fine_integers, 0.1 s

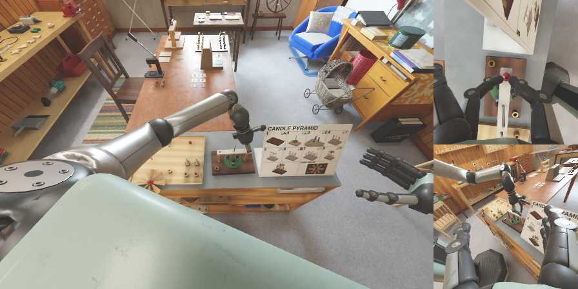R 426 -283 445, 25 93 -27, 94 -30 -14, 126, tips 0 -75 145, 23 74 147, 0 74 147, -23 74 147. L 588 40 166, 15 -28 -95, -90 -43 -1, 8, tips 0 14 145, 23 -102 130, 0 -12 146, -23 -102 129. Base. Head 22 56. Camera 121 25 835, 52 21 -83, 38 -93 0
42619,-28293,44508,-16845,-11033,-11395,12610,0,-7530,14509,2303,7362,14675,0,7362,14675,-2303,7362,14675,58819,3952,16620,24901,-15768,4158,819,0,1422,14479,2303,-10199,12957,0,-1167,14646,-2303,-10244,12938,0,0,0,3844,9748

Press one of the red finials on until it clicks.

42609,-28298,44509,-16849,-11046,-11401,12610,0,-7528,14510,2303,7360,14675,0,7360,14675,-2303,7360,14675,58820,3954,16610,24902,-15767,4155,0,0,925,14479,2303,-10231,12928,0,-675,14644,-2303,-10238,12950,-2,-3,-4,3828,9722
